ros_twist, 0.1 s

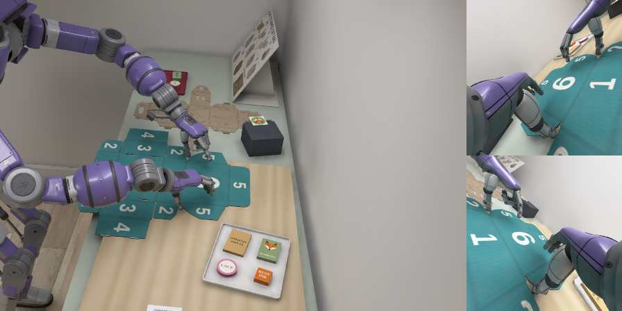R 674 -166 48, 28 19 -94, 77 54 34, 79, tips 10 0 124, 21 94 125, 4 94 125, -12 95 122. L 673 42 46, 28 -19 -94, -77 54 -34, 54, tips 11 0 124, 15 -94 125, 6 -43 74, -10 -40 66. Base. Camera 714 -1323 1038, 4 81 -58, 99 2 10

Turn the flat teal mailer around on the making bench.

right_twist: {linear: {x: -0.129, y: -0.034, z: 0.006}, angular: {x: 0.00, y: 0.00, z: 0.00}}
right_gripper: {position: 0.080}
right_thumb: {thumb_x: 0.000, thumb_y: 0.000, thumb_z: 0.000}
right_index: {index_x: 0.000, index_y: 0.000, index_z: 0.000}
right_middle: {middle_x: 0.000, middle_y: 0.000, middle_z: 0.000}
right_ring: {ring_x: 0.000, ring_y: 0.000, ring_z: 0.000}
left_twist: {linear: {x: -0.124, y: -0.035, z: -0.001}, angular: {x: 0.00, y: 0.00, z: 0.00}}
left_gripper: {position: 0.054}
left_thumb: {thumb_x: 0.000, thumb_y: 0.000, thumb_z: 0.000}
left_index: {index_x: 0.000, index_y: 0.000, index_z: 0.000}
left_middle: {middle_x: 0.000, middle_y: 0.000, middle_z: 0.000}
left_ring: {ring_x: 0.000, ring_y: 0.000, ring_z: 0.000}
cmd_vel: {linear: {x: 0.000, y: 0.000}, angular: {z: 0.00}}
